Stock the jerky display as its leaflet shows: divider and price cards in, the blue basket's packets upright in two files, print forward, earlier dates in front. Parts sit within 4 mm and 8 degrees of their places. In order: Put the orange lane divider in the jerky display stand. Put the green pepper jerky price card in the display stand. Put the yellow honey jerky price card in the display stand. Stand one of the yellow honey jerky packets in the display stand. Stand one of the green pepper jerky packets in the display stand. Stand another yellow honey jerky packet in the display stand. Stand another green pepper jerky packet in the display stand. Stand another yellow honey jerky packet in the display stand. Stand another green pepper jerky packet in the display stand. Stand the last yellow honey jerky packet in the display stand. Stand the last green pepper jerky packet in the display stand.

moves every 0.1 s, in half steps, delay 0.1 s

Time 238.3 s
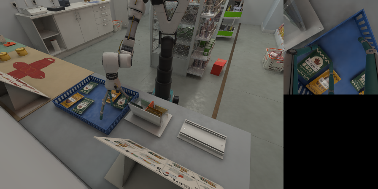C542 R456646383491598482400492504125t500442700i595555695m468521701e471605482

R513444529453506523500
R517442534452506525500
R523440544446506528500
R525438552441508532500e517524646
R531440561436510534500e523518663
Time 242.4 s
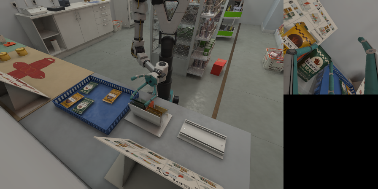C542 R491615372446504416421463549126t500441700i595555695m467522701e491617513

hold
Rt500497500m497502500
Rt500496500
Rm497502500
Rt500499500m497501500
Rm498499499
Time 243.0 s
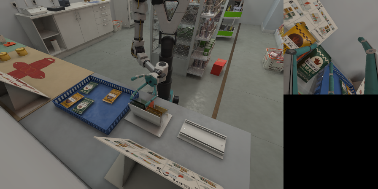C542 R491615372446504416421463549131t500437700i595555695m464524701e491617513

Rm498499499
Rm498499499
Rm499500500
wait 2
R511488513
R520476528
R529460548
R525452559504500500500
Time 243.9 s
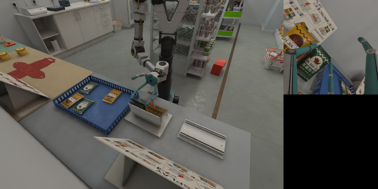C542 R492614373446504416421463548132t500437700i595555695m461523700e491618514

R485454561519498492500
R434464556534496486500e485498556
R385480548550492479500e459494541
R363498541559490475500e433492511
R362518536566488472500e419488484
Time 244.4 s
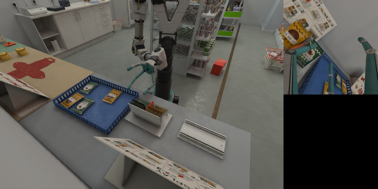C542 R485607385449522417417461540132t500437700i595555695m461523700e490618525

R372534530569486471500e408484459
R381546527569486471500e404476442
R385552524569486471500e402470430
R389552522567488470500e407464426
R394550521563488473500
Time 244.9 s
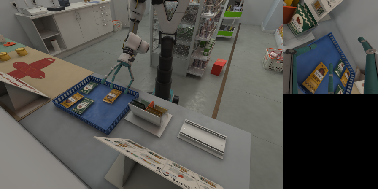C542 R457618393466568435407466513132t500437700i595555695m461523700e471614518

R415540517551490477500
R438530514539492481500
R466516510523496488500
hold
hold
